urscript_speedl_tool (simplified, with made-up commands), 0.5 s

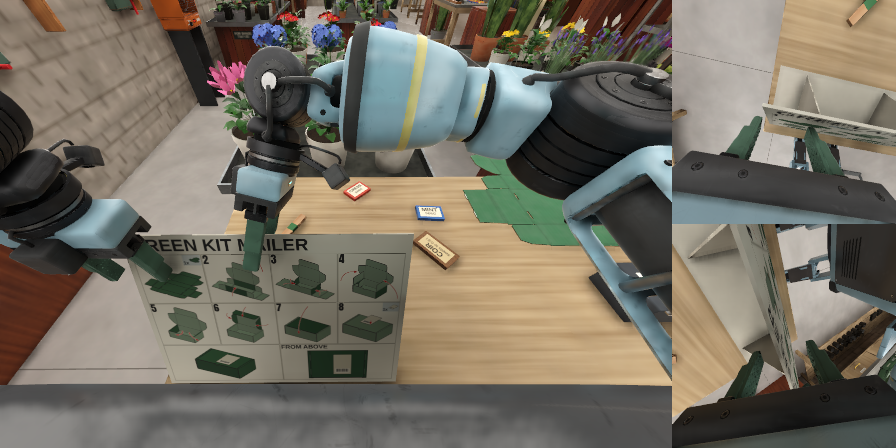R -111 275 183, -25 84 -48, 0 -50 -87, 60. L -281 285 152, 0 100 1, 100 0 -1, 60. Base. Head 0 50. Camera 519, 0 77 64, 100 0 0

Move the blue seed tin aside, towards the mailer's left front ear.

right: speedl(in_tool([0.001, 0.001, -0.104, 0.00, 0.00, 0.00]), a=5)
right: rq_move(116)
left: speedl(in_tool([0.000, 0.000, 0.000, 0.00, 0.00, 0.00]), a=5)
left: rq_move(117)
set_base([0.000, 0.000, 0.000])
set_head([0.00, 0.00])
